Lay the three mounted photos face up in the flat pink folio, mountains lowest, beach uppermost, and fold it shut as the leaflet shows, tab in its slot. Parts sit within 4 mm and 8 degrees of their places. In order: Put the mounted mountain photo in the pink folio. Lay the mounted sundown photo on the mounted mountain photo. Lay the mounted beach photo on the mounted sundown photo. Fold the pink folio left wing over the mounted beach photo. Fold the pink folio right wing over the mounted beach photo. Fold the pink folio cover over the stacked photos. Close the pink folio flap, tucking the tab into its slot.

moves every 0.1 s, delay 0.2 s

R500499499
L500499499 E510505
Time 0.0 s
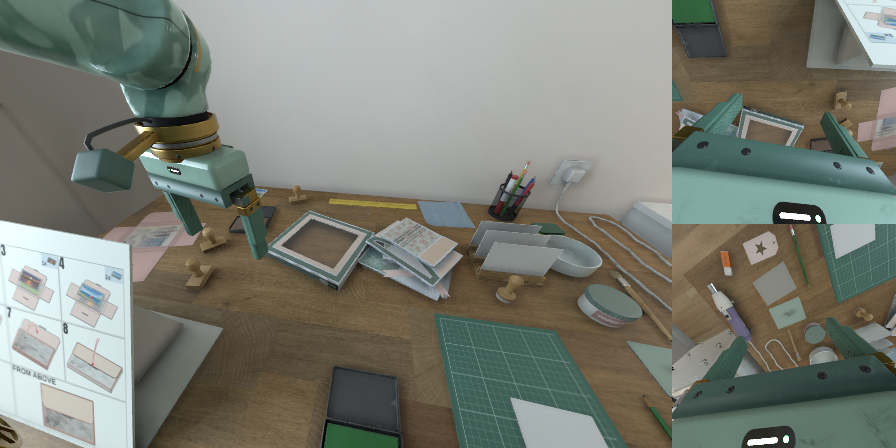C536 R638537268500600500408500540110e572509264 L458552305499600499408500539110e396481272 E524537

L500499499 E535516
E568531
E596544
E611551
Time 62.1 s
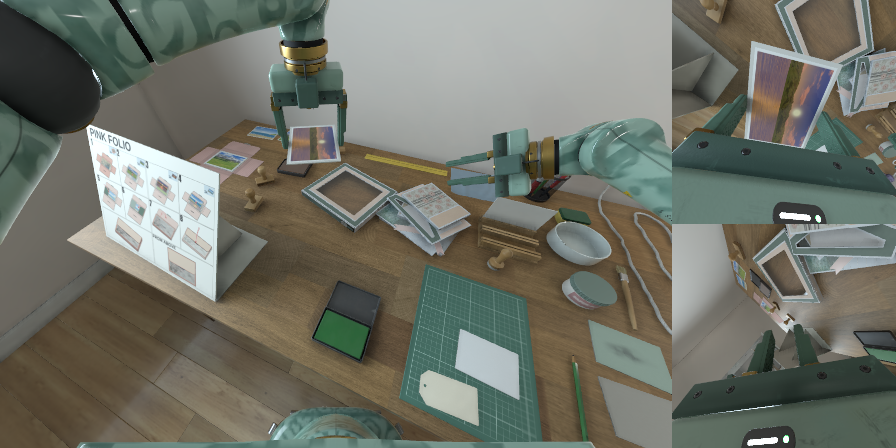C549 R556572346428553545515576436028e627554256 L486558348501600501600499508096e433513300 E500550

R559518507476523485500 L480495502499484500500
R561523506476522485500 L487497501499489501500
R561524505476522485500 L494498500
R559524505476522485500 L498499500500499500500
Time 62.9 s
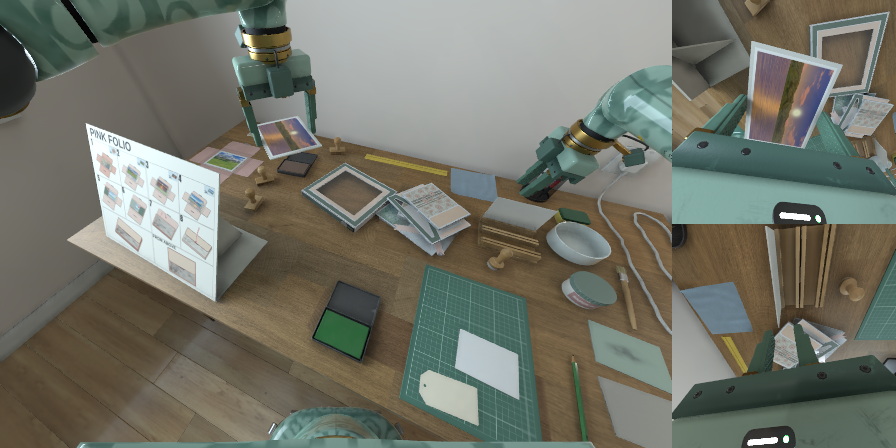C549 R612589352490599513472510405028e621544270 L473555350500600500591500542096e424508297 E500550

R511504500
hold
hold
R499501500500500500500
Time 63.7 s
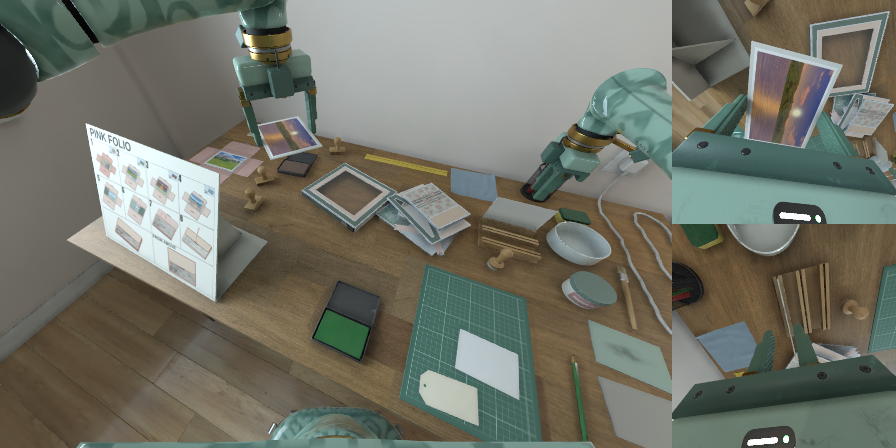C549 R621593352500600500460500408028e612543280 L473555350500600500591500542096e424508297 E500550

R481513505502500499500
R482516505502500499500
R488518503e499506500
R495516501501500500500e500504500
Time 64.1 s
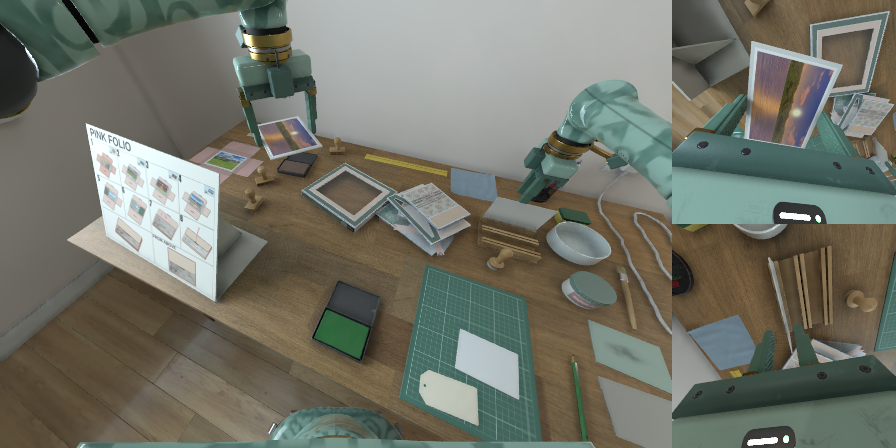C549 R614598354502600503460503408028e612546280 L473555350500600500591500542096e424509297 E500550

R499513500
R500508499500500500472
hold
hold
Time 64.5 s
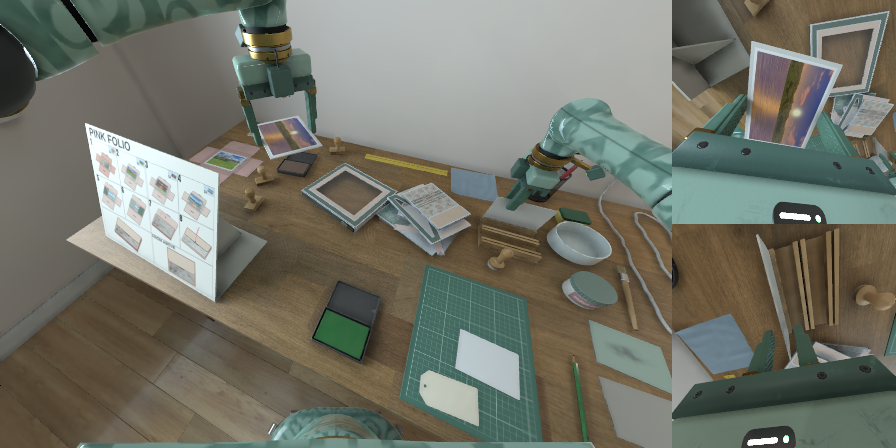C549 R612605355502600504460504408028e612548280 L473554350500600500591500542096e424508297 E500550

hold
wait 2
R500497499
R500493499
R500485500
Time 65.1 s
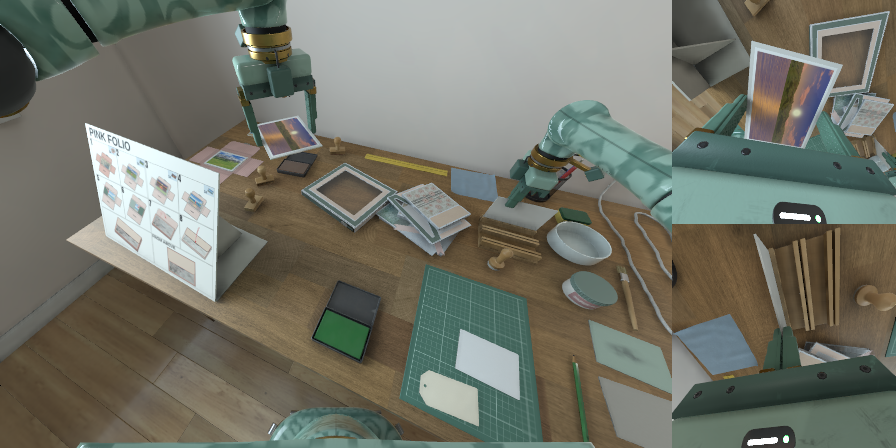C549 R612605355502600504460504408001e612548280 L473555350500600500591500542096e424508297 E500550

R500475500
R500466499
R499457499
R494454498503498502500
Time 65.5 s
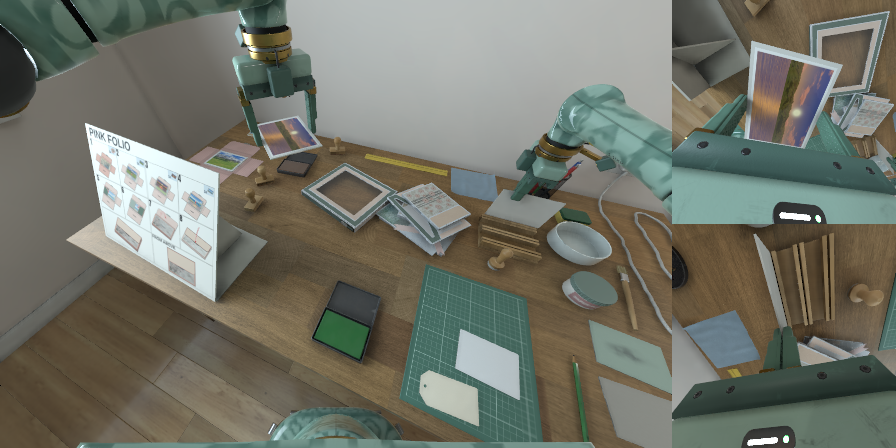C549 R612597355502600504460504408001e612546280 L473555350500600500591500542096e424508297 E500550

R484456496506494504500
R471464493511489507500
R457473489516484510500
R448480486520480512500
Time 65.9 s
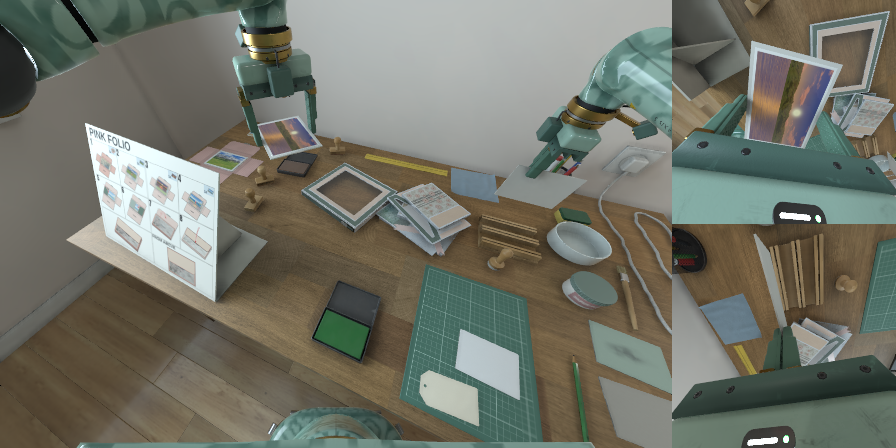C549 R609580354499600509464508407001e615538278 L473555350500600500591500542096e424508297 E500550

R444483485521478514500
R443486485522477514500
R443491486522477514500e513510474
R444494487522477515500e510510477
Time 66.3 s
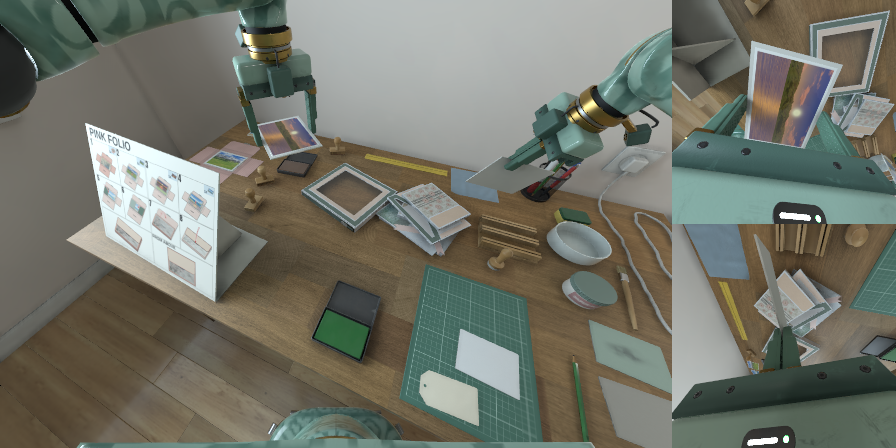C549 R585569348473589536491535407001e624541265 L473555350500600500591500542096e424508297 E500550

R445496488522477515500
R446498489523477515500
R446501490523477515500
R447503491522477515500
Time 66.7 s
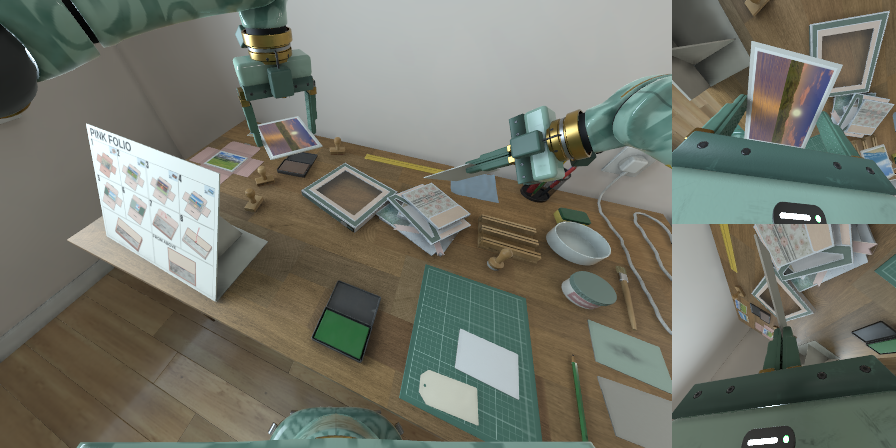C549 R563567343446570547509560421001e628546256 L473555350500600500591500542096e424509298 E500550

R446504492523477515500
R446505494523477515500
R446505496523477515500
R448505498523478514500
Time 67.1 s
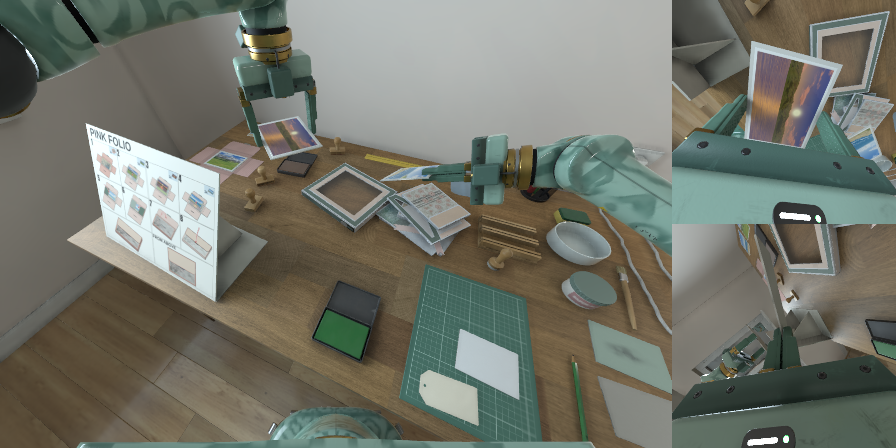C549 R537568339416535540516588455001e625559257 L473555350500600500591500542096e424509297 E500550

R451504499522479514500
R459503499518483512500e455532520
R471503498513488508500
R484502498507494504500
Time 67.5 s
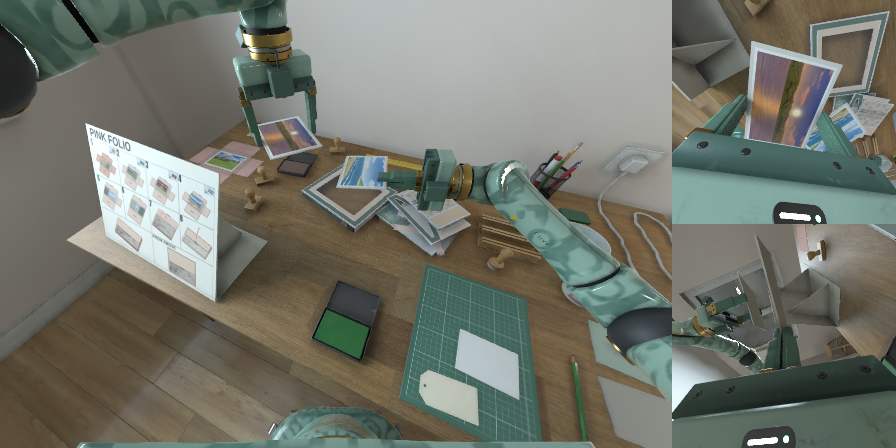C549 R515570338402506517505599491001e606581266 L473555350500600500591500542096e424508297 E500550

R494500499
hold
R500499500500500500500
hold
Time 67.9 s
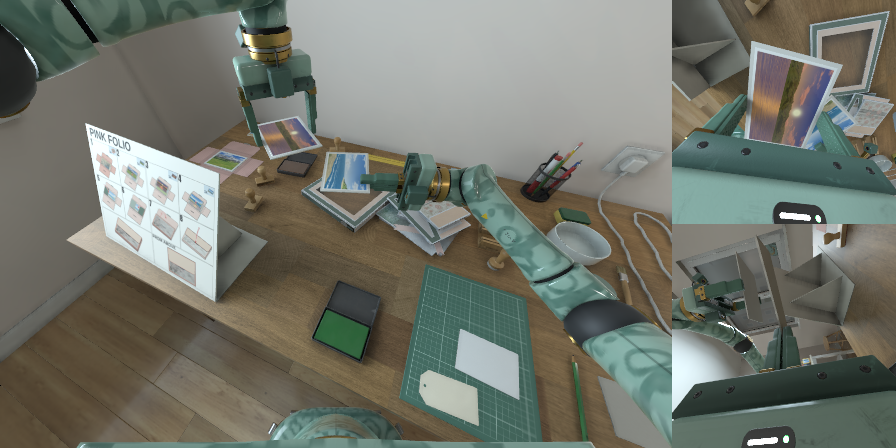C549 R509571338400500509500600500001e597586270 L473555350500600500591500542096e424508297 E500550

hold
R501500499 B500501499
B500505496
B500511492
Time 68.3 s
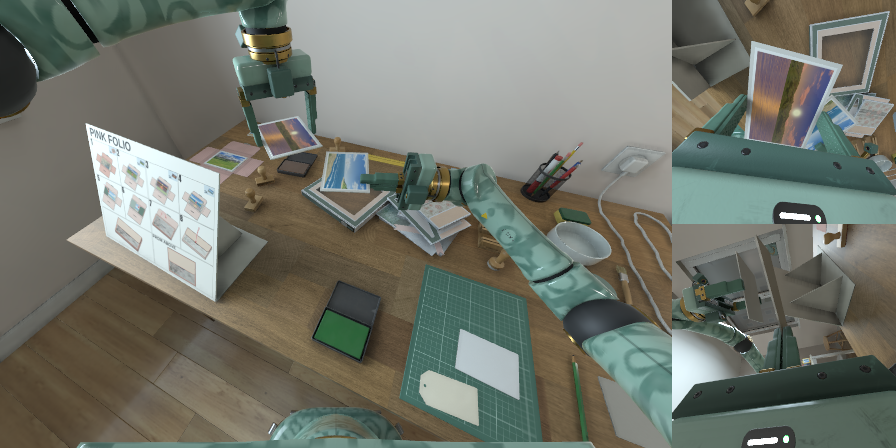C549 R509571338400500509500600500001e597586270 L473555350500600500591500542096e424508297 E500550

B499517488
B499523484
R499499499 B500528480
B500533476
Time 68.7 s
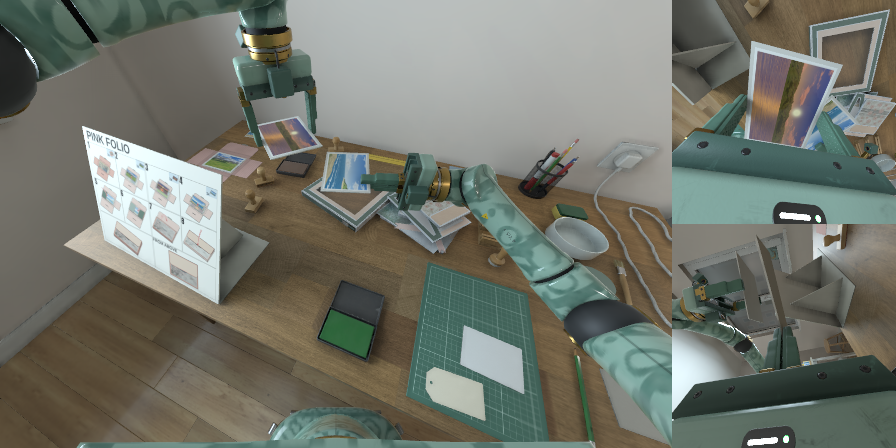C549 R509571338400500509500600500001e598586271 L473555350500600500591500542096e425508297 E500550

B500538472
B500543468
B499548465
B499551463
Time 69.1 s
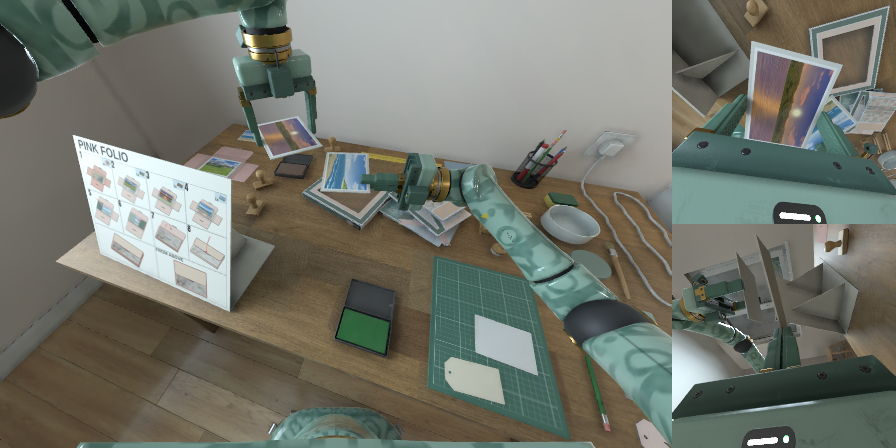C549 R509571338400500509500600500001e598586272 L473555350500600500591500542096e425508297 E500550

B500555460
B500559457
B500562455
B501563454
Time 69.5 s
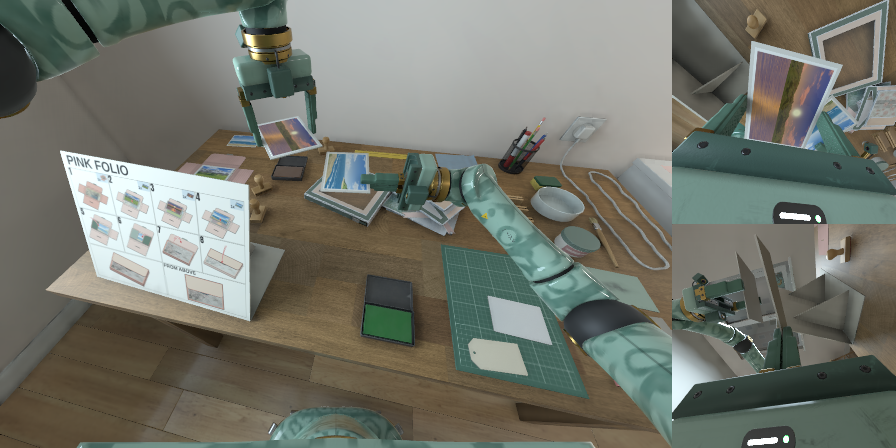C549 R509571338400500509500600500001e599586272 L473555350500600500591500542096e426508296 E500550

B501565453
L500500500 B500567452
B500567451
B501568450
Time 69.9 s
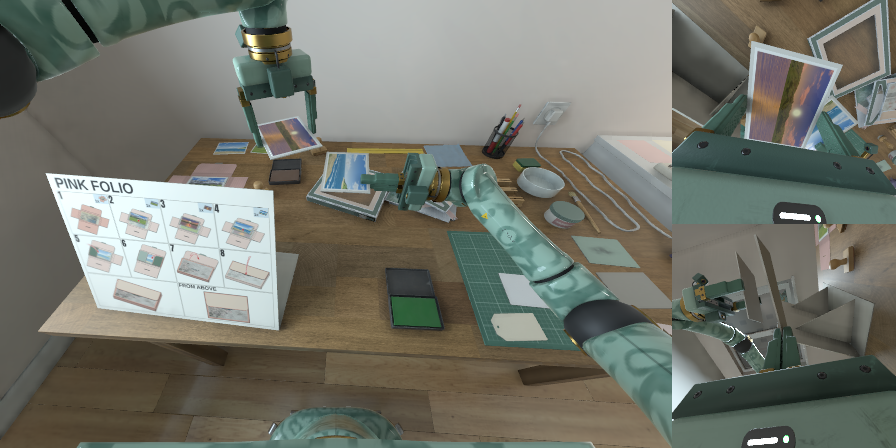C549 R509571338400500509500600500001e599586272 L473555350500600500591500542096e426508296 E500550

B501567451
B501568451
B500566452
B500563454
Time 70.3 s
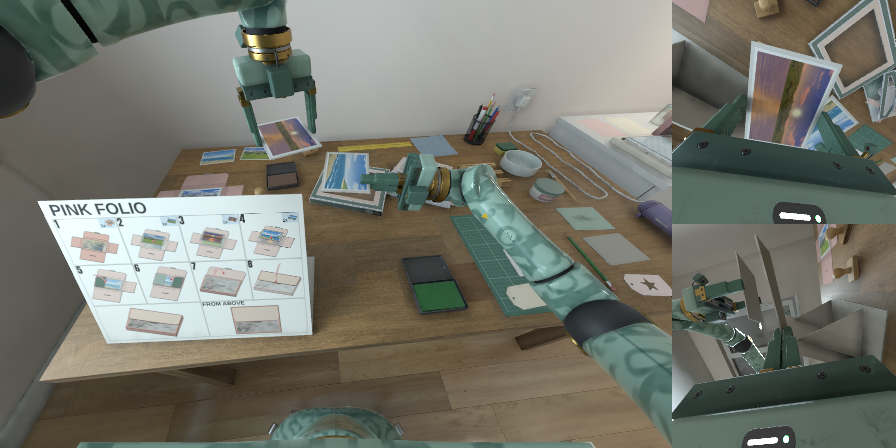C549 R509571338400500509500600500001e599586272 L473555350500600500591500542096e426508296 E500550

B500561456
B500559458
B500556459
B500552462
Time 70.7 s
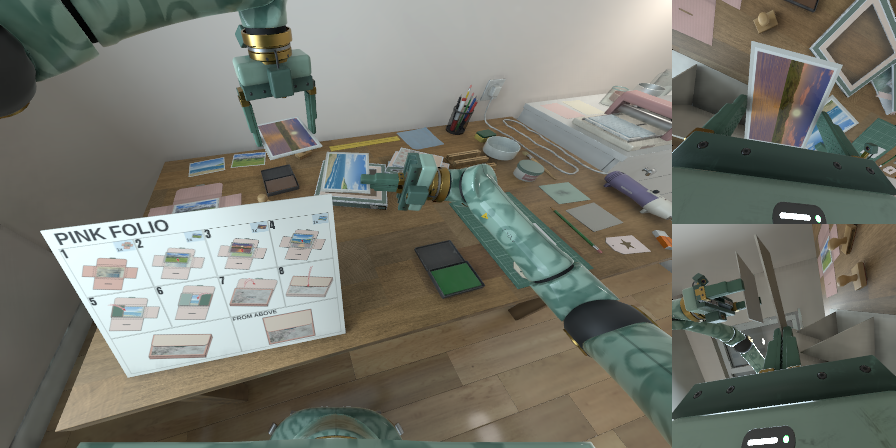C549 R509571338400500509500600500001e599586272 L473555350500600500591500542096e426508296 E500550

B500548465
B500544468
B500540471
B500535475
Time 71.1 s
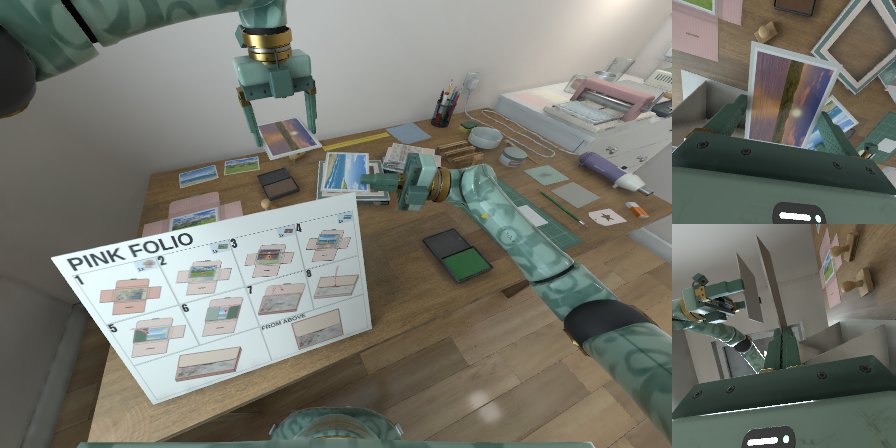C549 R509571338400500509500600500001e599586271 L473555350500600500591500542096e425508297 E500550

B499530479
B499524483
B500518486
B500513490
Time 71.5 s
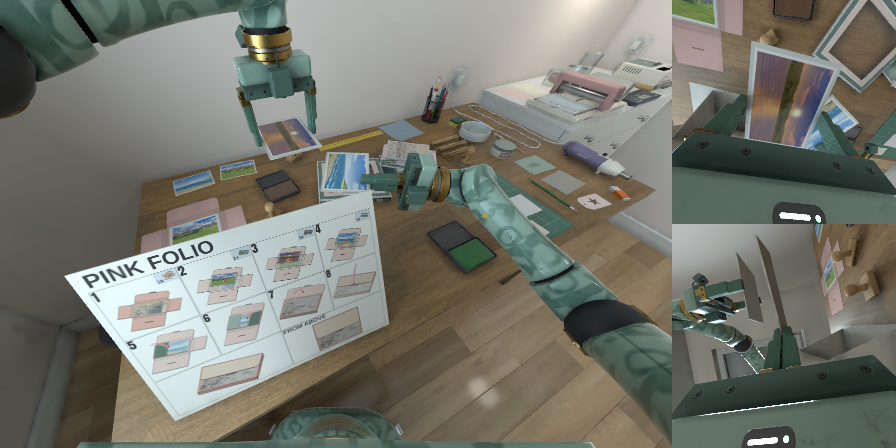C549 R509571338400500509500600500001e598586271 L473555350500600500591500542096e425508297 E500550

B500507495
hold
hold
hold
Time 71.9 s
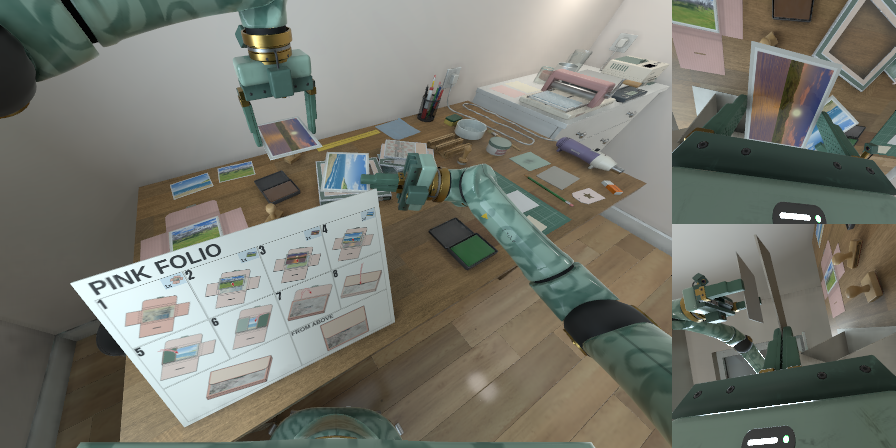C549 R509571338400500509500600500001e597586270 L473555350500600500591500542096e424508297 E500550

hold
L492503499500495500500
L482507499500488500500
L469513499500479500500
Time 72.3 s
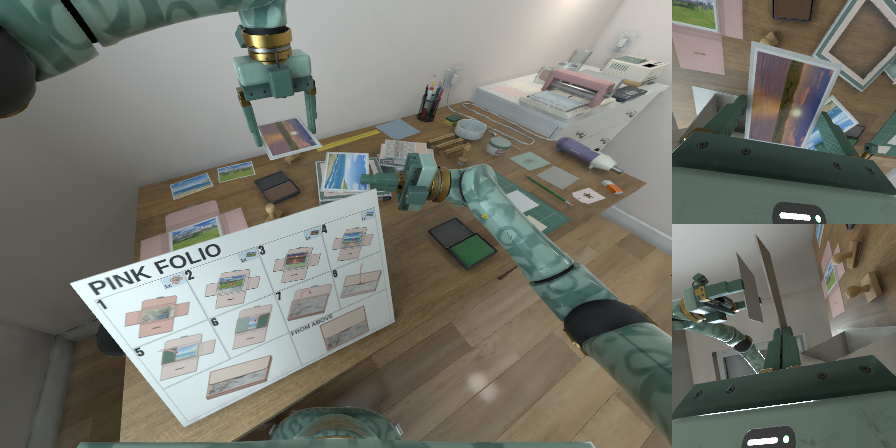C549 R509571338400500509500600500001e597586270 L473555350500600500590500543096e424508297 E500550

L458518498500472500500
L451521498500468500500
L450523498500467500500e465503488
L450525498500467500500
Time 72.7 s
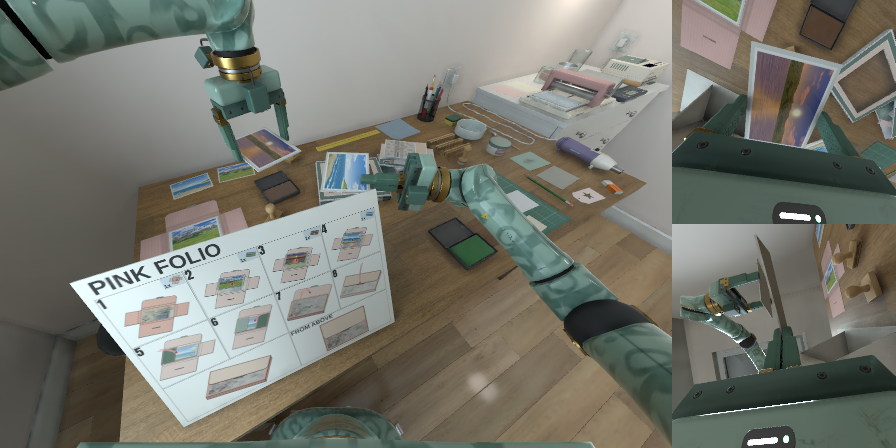C549 R509571338400500509500600500001e597586270 L457562350500600500570500572096e413510295 E500550

L451526497500468500500
L454530496499471500500
L457535495499474500500
L461538494500476501500
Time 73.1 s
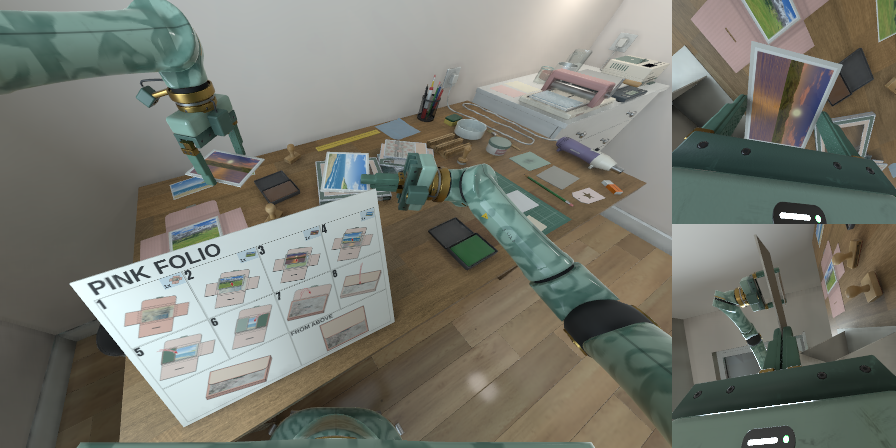C549 R509571338400500509500600500001e597586270 L435574349501600500526499597096e397513289 E500550

L461540493500477501500e480514488
L462540493500478500500
L462540493500479500500
L463538494500480501500
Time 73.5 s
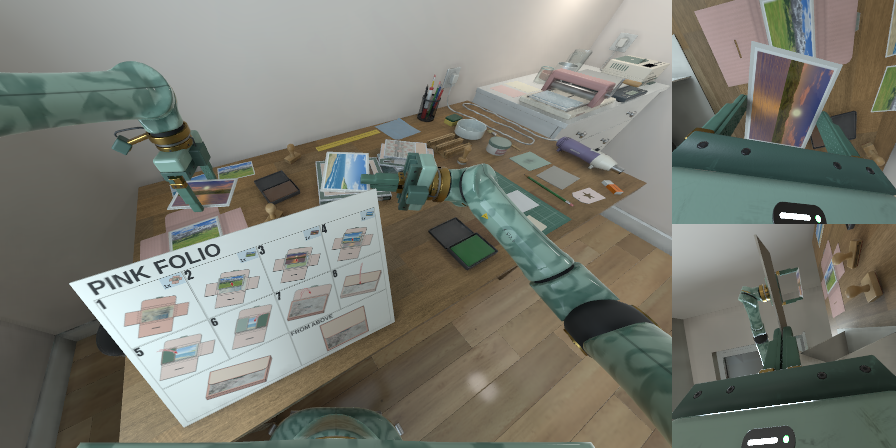C549 R509571338400500509500600500001e597586270 L418591346500600500488500599096e387519284 E500550

L466535494501481501500
L475527495501485500500
L484517496500490500500
L492507498
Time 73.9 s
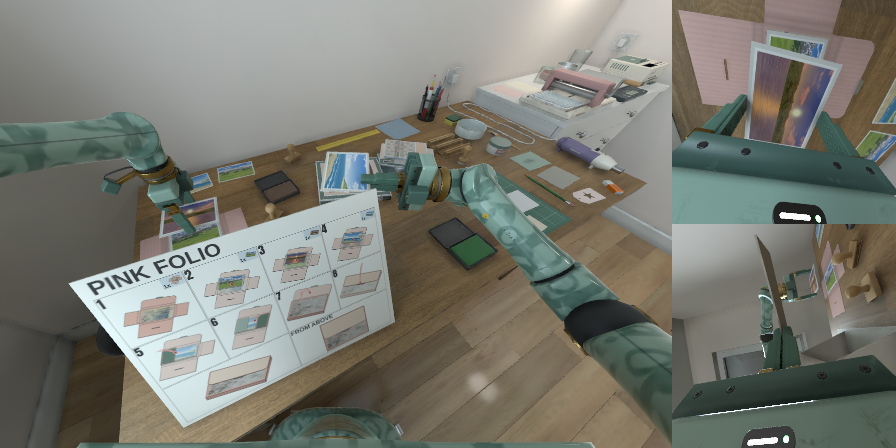C549 R509571338400500509500600500001e597586270 L403608344500600500459500591096e381527280 E500550

hold
L500499500
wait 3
L500507500500499500500
L498516501
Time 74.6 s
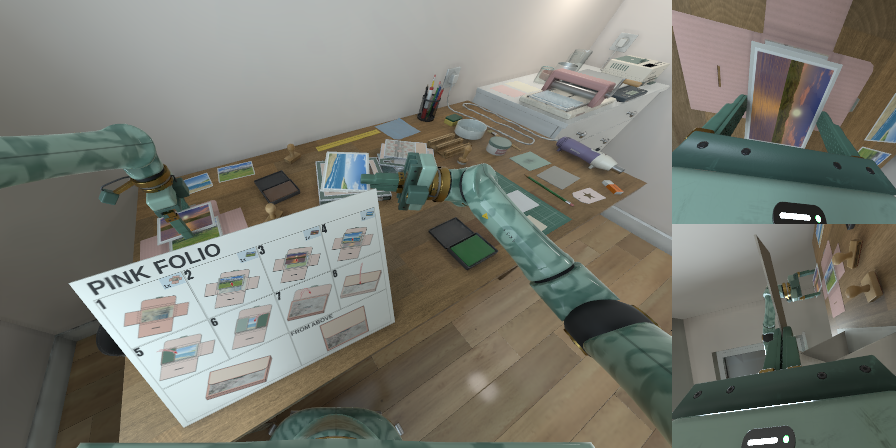C549 R509571338400500509500600500001e597586270 L399611343500600500454500589096e380530279 E500550

L497524501e505510505
L497527500e505511505
L497521500
L499514500
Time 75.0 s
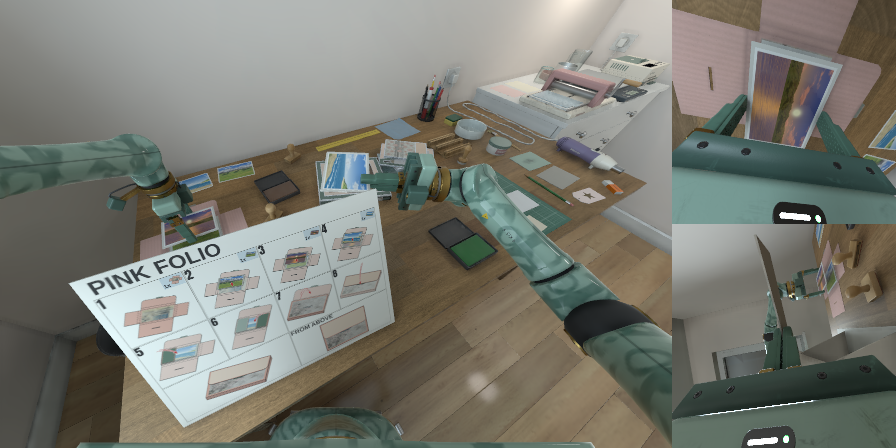C549 R509571338400500509500600500001e597586270 L399618344500600499453501588096e382533281 E500550

L500506499
L500501499501499500506
hold
hold
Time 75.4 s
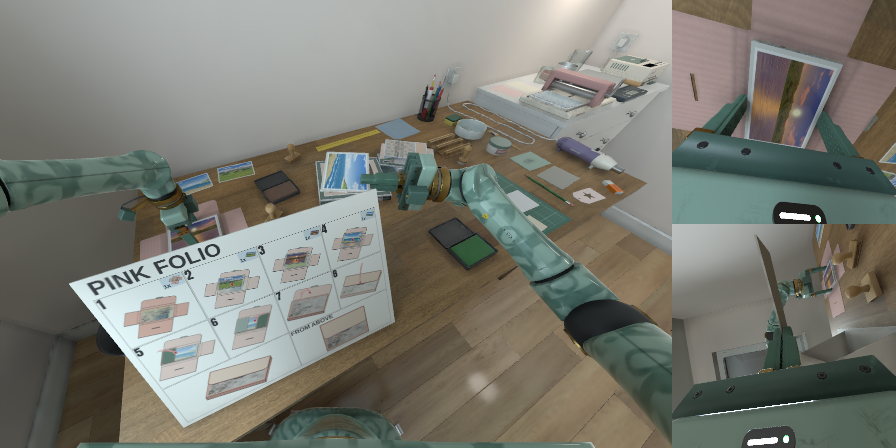C549 R509571338400500509500600500001e597586270 L398625344500600499453500588096e383537282 E500550

L500500500
L500499500
L500493499
L501484499500501500500
L506473500500505500503
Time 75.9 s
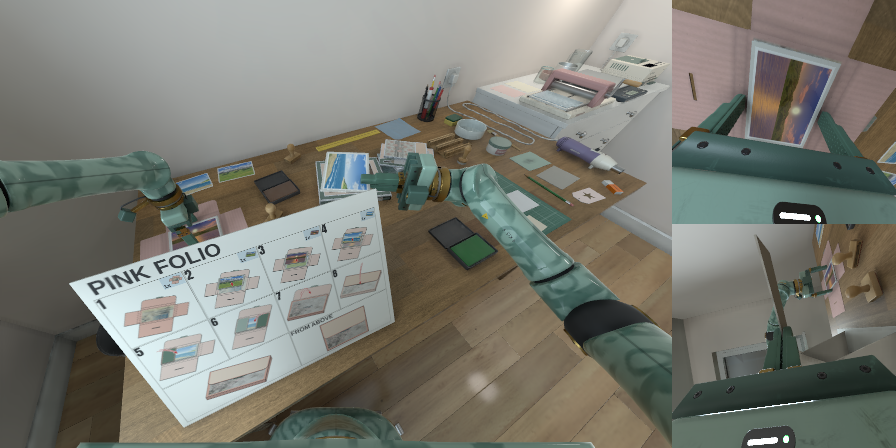C549 R509571338400500509500600500001e597586270 L398625344500600500452500588102e383537282 E500550

L513463502500511500500
L523456503500520500500e503478501
L531453504499527500500
L537452504499531500500
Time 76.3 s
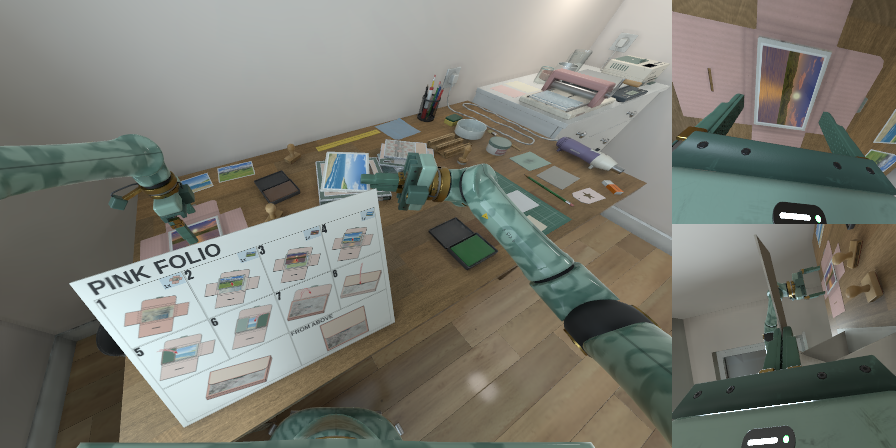C549 R509571338400500509500600500001e597586270 L400616344500600500457500590105e381532280 E500550

L539453505500534500503
L539453505500534500500
L540453505499534500500
L542456504499533500500e523481512
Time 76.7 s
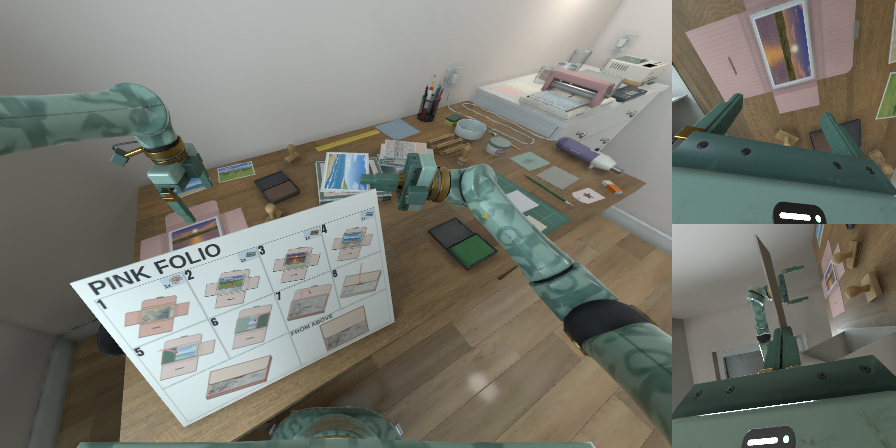C549 R509571338400500509500600500001e597586270 L416593347500600501506499600108e385523283 E500550

L545461503500533500500e526482513
L549467502500532500500e529486514
L553474500500530500500e532490515
L557478499500530500500e535493515
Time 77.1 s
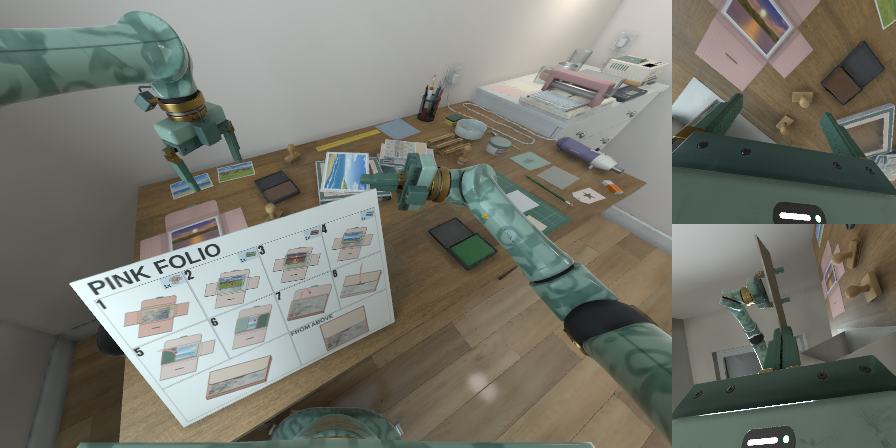C549 R509571338400500509500600500001e597586270 L432575348500600500550500587108e395514288 E500550

L559479499500530499500e540493515
L559481499500529499500
L558483498500527500500
L558489498500525500500
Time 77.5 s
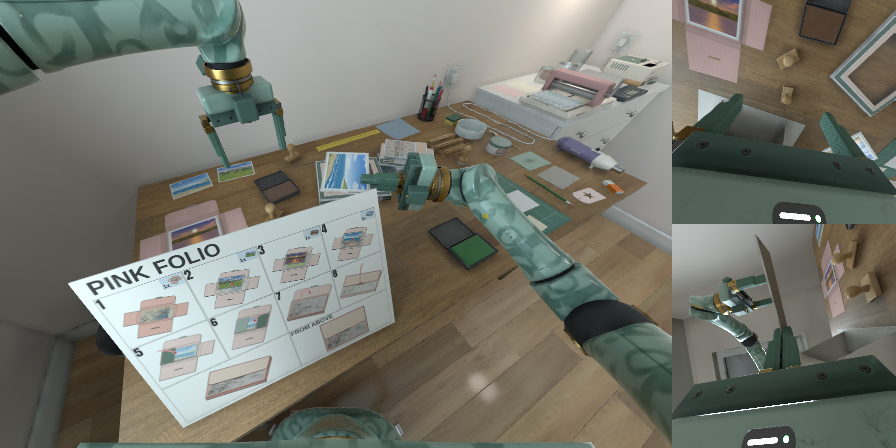C549 R509571338400500509500600500001e597586270 L459563348500600500587500549108e411511295 E500550

L556494499501522499500
L554497498501519499500
L550499498500517500500
L538500499500512500500
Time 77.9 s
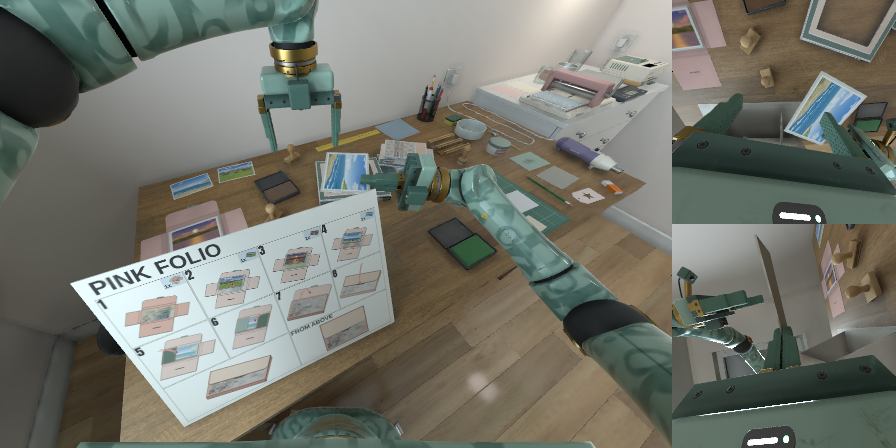C549 R509571338400500509500600500001e597586270 L485558348500600500599500512108e432511299 E500550

L524500499501507499500
L510500499501503499500
L502500500
hold
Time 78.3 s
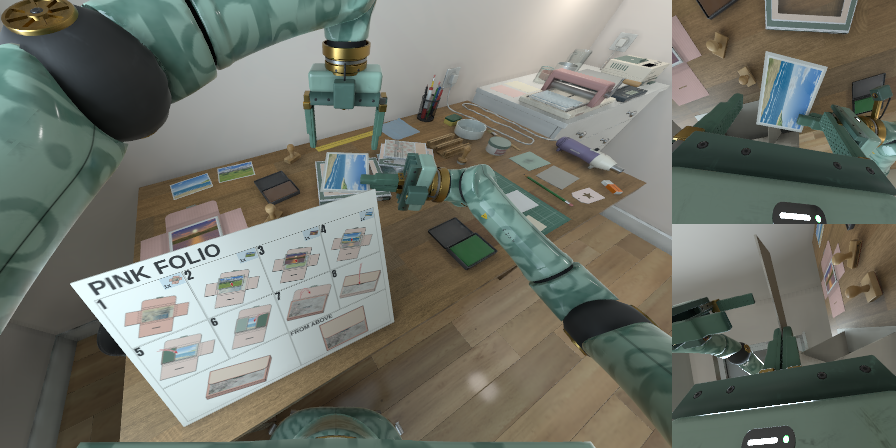C549 R509571338400500509500600500001e597586270 L502558348500600499600500492108e449514299 E500550

hold
L500507498
L499515496501499500500e491503503
L499523495e489506504
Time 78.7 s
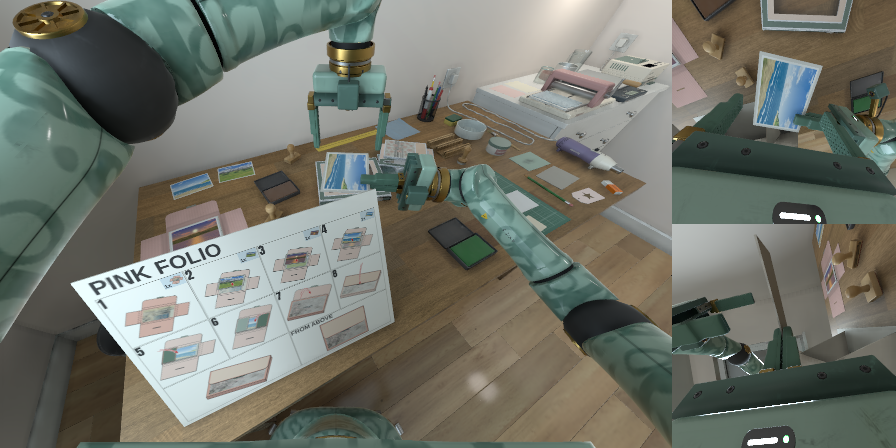C549 R509571338400500509500600500001e597586270 L503558348500600500600500491108e450515299 E500550

L499526495501499500500
L500523496
L500515498
L500507499
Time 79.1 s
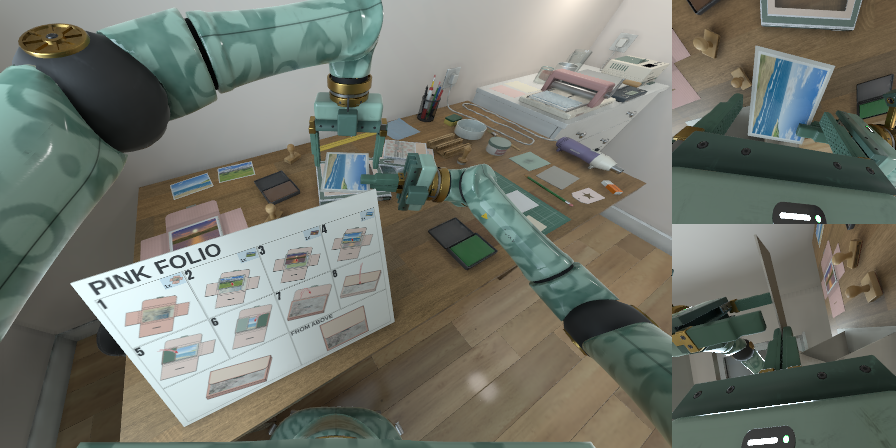C549 R509571338400500509500600500001e597586270 L502569346500600501600500493108e446518301 E500550

L500502499500500500486
L500500499
hold
hold
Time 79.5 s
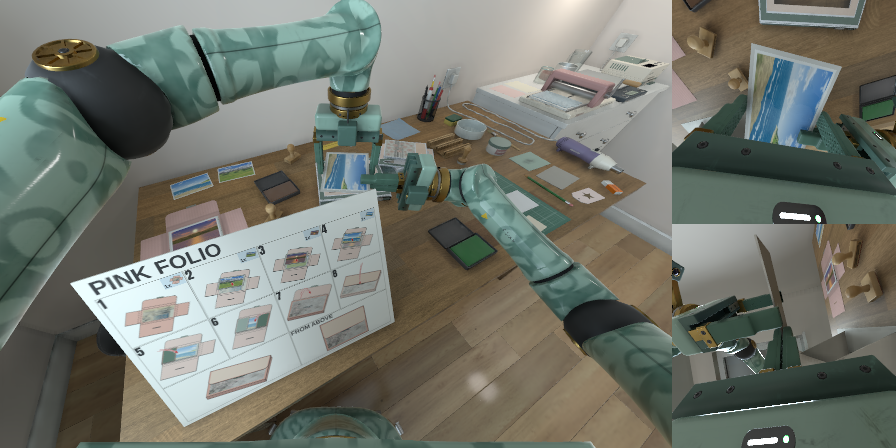C549 R509571338400500509500600500001e597586270 L503572346500600501600500493096e445520301 E500550

R500499499500500500527 L500499500500500500497
hold
hold
hold
R501500500
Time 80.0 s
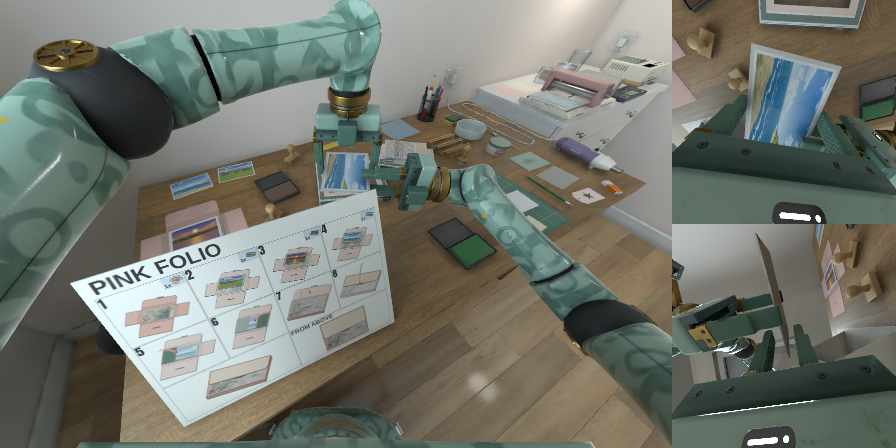C549 R509571338400500509500600500027e597586270 L503572346500600501600500493096e445520301 E500550

R505500499
R511499498e503503495 L498500499500499500500
R519499496500500497500e507501492 L491501499500494500500
R526499494499500493500 L480502500500488500500
